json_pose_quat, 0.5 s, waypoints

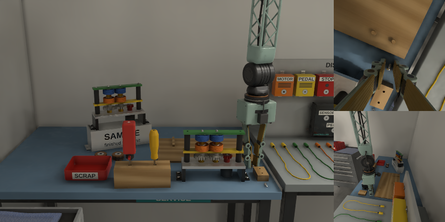R 678 -45 -6, 0 0 -100, -24 -97 0, 22. Camera -236 840 563, 84 -47 -29, -49 -87 0
{"arm": {"position": [0.678, -0.045, -0.006], "rotation": [0.001, -0.993, 0.119, 0.002], "gripper": 0.022}}

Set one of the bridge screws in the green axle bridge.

{"arm": {"position": [0.671, -0.043, 0.013], "rotation": [0.001, -0.988, 0.157, 0.001], "gripper": 0.021}}
